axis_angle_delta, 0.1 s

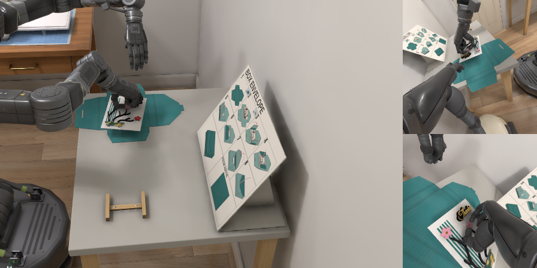R 533 52 44, 0 0 -100, 97 24 0, 8, tips 17 30 107, 18 62 108, 6 45 63, -10 42 56, -22 41 51. L 518 296 88, -12 -7 -99, -24 97 -4, 96, tips 15 36 107, 21 -130 107, 4 -130 108, -13 -131 105, -31 -124 85. Base. Camera 704 -1261 1042, 5 76 -64, 100 -3 4

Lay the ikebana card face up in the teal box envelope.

right position: -0.5 4.0 -0.9; rotation: -0.01 0.01 1.00 7.0; gripper: 0.0; thumb: 0.0 0.5 -0.3; index: 0.1 -0.8 -0.3; middle: 0.0 -0.1 0.1; ring: 0.0 -0.1 0.0; little: 0.0 0.0 0.0
left position: 0.0 -0.1 0.0; rotation: 0.94 0.30 -0.17 0.3; thumb: 0.0 0.0 0.0; index: 0.0 0.0 0.0; middle: 0.0 0.1 0.0; ring: 0.0 0.0 0.0; little: 0.0 -0.1 -0.1
base: 0.0 0.0 0.0
